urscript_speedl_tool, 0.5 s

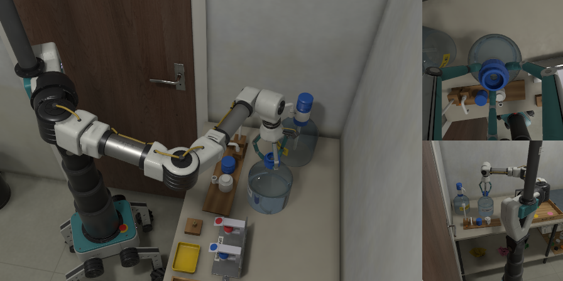R 215 1277 963, 12 99 0, -79 10 -60, 53, tips 0 -30 199, 29 18 199, -30 17 199. Base. Camera 1531, 0 77 64, 100 1 0

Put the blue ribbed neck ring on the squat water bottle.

speedl(in_tool([0.004, -0.007, 0.014, 0.00, 0.00, 0.00]), a=5)
rq_move(200)
set_thumb([0.000, 0.000, 0.000])
set_index([0.000, 0.000, 0.000])
set_middle([0.000, 0.000, 0.000])
set_base([0.000, 0.000, 0.000])
